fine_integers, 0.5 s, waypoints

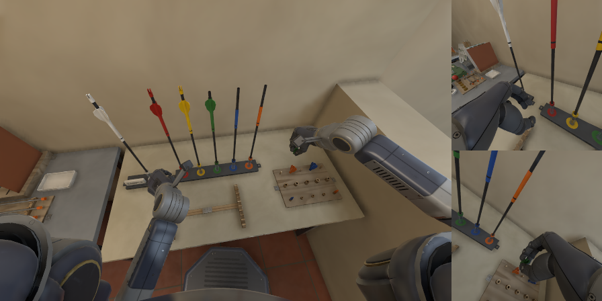R 479 -239 294, -1 0 -100, 98 18 -1, 2, tips 15 36 124, 23 54 125, 6 53 125, -10 42 56, -22 42 51. L 386 213 217, 45 -10 -89, -42 -90 -12, 22, tips 16 -28 125, 24 -66 125, 7 -65 126, -10 -40 66, -21 -39 60. Base. Camera 106 1 790, 59 2 -81, 4 -100 0
47900,-23868,29415,-20049,-24134,53,217,1523,3633,12415,2328,5380,12498,610,5319,12521,-973,4230,5594,-2211,4210,5084,38612,21285,21738,-29598,7043,-7485,2210,1554,-2835,12459,2420,-6556,12497,669,-6535,12555,-999,-4028,6558,-2135,-3876,5971,0,0,0

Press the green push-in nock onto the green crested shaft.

47042,-15921,39398,-20028,-24129,43,0,1623,4932,12015,2228,4780,12298,610,4719,12221,-1071,4341,5577,-2185,4227,5058,38597,21280,21715,-29603,7045,-7480,2281,1560,-2824,12461,2412,-6642,12505,589,-6604,12569,-1003,-4032,6575,-2069,-3893,5902,-2,3,1
